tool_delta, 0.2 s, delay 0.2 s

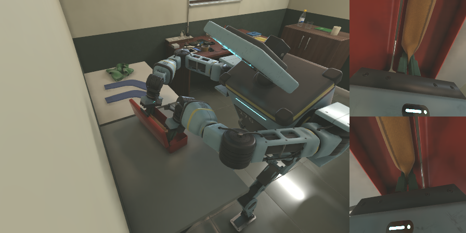R -155 665 810, -24 95 -17, -76 -30 -57, 6. L -29 664 641, -35 94 -4, 76 31 57, 7. Base. Camera 719, -1 64 77, 100 1 0

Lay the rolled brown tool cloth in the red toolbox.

R501473511513500501499 L497528511487500498498 B500500500
